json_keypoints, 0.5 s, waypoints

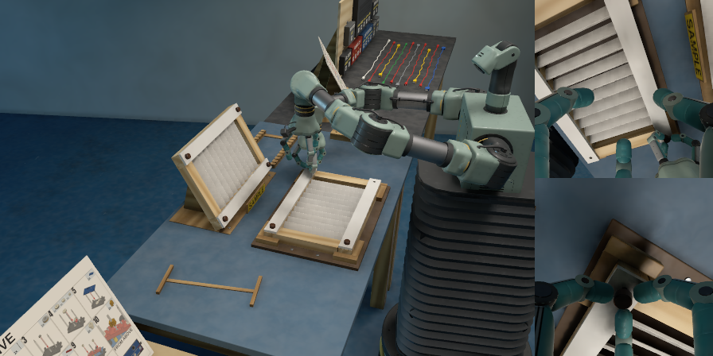R 587 -88 878, 3 -3 -100, -99 16 -3, 23, tips 0 -20 132, 17 9 132, -17 9 132. L 586 121 1031, 0 0 -100, 100 -4 0, 68, tips 0 42 147, 37 -21 146, -36 -21 146. Base. Camera 381 1732 1886, 17 -85 -50, -98 -19 0
{"right": {"points": [583.7, -85.1, 998.2, 608.1, -91.6, 879.0, 566.1, -84.6, 877.6], "thumb": [0.0, -19.7, 132.4], "index": [16.7, 9.3, 132.4], "middle": [-16.7, 9.4, 132.4]}, "left": {"points": [586.0, 120.4, 1150.6, 630.0, 119.4, 1030.5, 541.8, 122.6, 1030.6], "thumb": [0.0, 42.0, 146.7], "index": [36.8, -21.3, 146.3], "middle": [-36.1, -21.0, 146.1]}, "base": [0.0, 0.0, 0.000]}

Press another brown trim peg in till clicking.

{"right": {"points": [587.5, -88.6, 1012.5, 600.2, -90.5, 892.5, 575.2, -86.3, 892.5], "thumb": [0.0, -11.1, 132.9], "index": [8.2, 4.5, 132.7], "middle": [-9.4, 5.2, 133.0]}, "left": {"points": [586.0, 120.3, 1150.5, 630.0, 119.4, 1030.5, 541.7, 122.6, 1030.6], "thumb": [0.0, 41.5, 146.6], "index": [37.2, -21.2, 146.4], "middle": [-36.0, -21.0, 146.2]}}
